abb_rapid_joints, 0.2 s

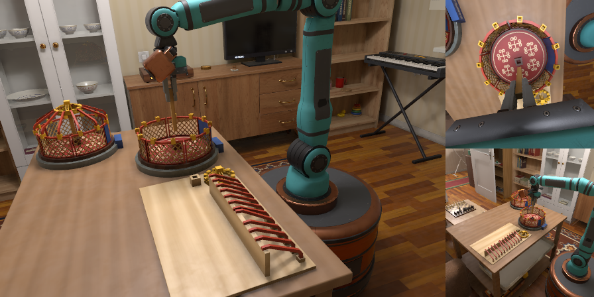R joints 40 -5 104 1 82 -89, 487 -333 216, 0 1 -100, -76 65 0, 11. Base. Camera 1317 313 489, -80 -45 -40, -47 88 -6
MoveAbsJ [39.5,-5.4,103.7,1.0,81.7,-89.2], vmax, fine, tool0;
g_MoveTo 11.3;
Set_base [0.0,0.0,0.0];

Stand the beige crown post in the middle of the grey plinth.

MoveAbsJ [40.6,-5.1,106.9,0.5,78.2,-90.2], vmax, fine, tool0;
g_MoveTo 0.0;
Set_base [0.1,-0.1,0.0];
